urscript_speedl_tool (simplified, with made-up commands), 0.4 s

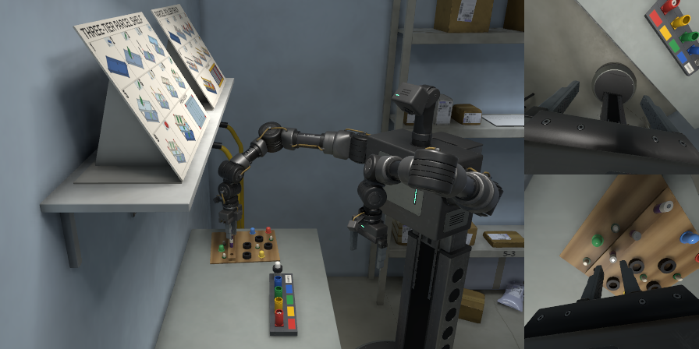R -137 973 1747, 0 100 0, 50 0 87, 30. L 316 774 1250, 0 100 0, -50 0 87, 110. Base. Camera 1060, 0 37 93, 100 1 0

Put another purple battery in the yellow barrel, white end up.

right: speedl(in_tool([0.005, 0.006, 0.008, 0.00, 0.00, 0.00]), a=5)
right: rq_move(185)
left: speedl(in_tool([0.000, 0.000, 0.000, 0.00, 0.00, 0.00]), a=5)
left: rq_move(0)
set_base([0.000, 0.000, 0.000])
